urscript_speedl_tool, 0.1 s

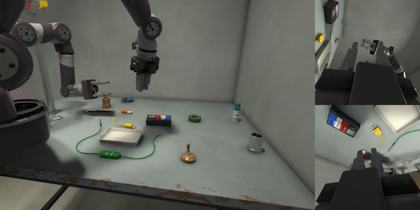R -60 135 635, -16 93 33, -73 11 -67, 19. L -243 173 778, 96 -12 -24, -9 -98 16, 44. Base. Camera 330, 0 31 95, 100 0 0

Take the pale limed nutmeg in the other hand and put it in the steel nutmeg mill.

speedl(in_tool([0.230, -0.089, -0.056, -0.03, 0.42, -0.40]), a=5) # right
rq_move(220) # right
speedl(in_tool([-0.002, 0.000, 0.005, 0.00, 0.00, 0.00]), a=5) # left
rq_move(136) # left
set_base([0.000, 0.000, 0.00])
